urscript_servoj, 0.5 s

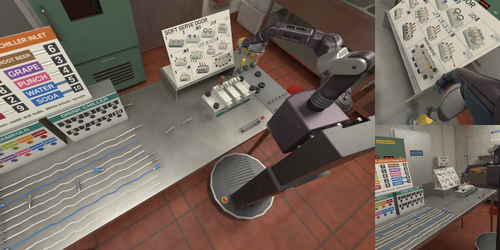R joints 104 32 -104 81 102 -49 2, 598 -51 1002, 0 0 -100, 70 71 0, 34, tips 13 16 104, 20 63 106, 5 63 106, -8 33 55, -18 33 50. Torso joints 619. Base. Camera -189 572 1703, 48 -18 -86, -29 -96 4
servoj([1.8234, 0.5519, -1.8128, 1.4062, 1.7824, -0.8562, 0.0361])
rq_move(147)
set_thumb([0.013, 0.016, 0.104])
set_index([0.020, 0.063, 0.106])
set_middle([0.005, 0.063, 0.106])
set_ring([-0.008, 0.033, 0.055])
set_little([-0.018, 0.033, 0.050])
set_torso([0.619])
set_base([0.000, 0.000, 0.0000])

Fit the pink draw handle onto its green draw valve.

servoj([1.6919, 0.6479, -1.6991, 1.0926, 1.9346, -0.9635, -0.4297])
set_little([-0.017, 0.033, 0.049])
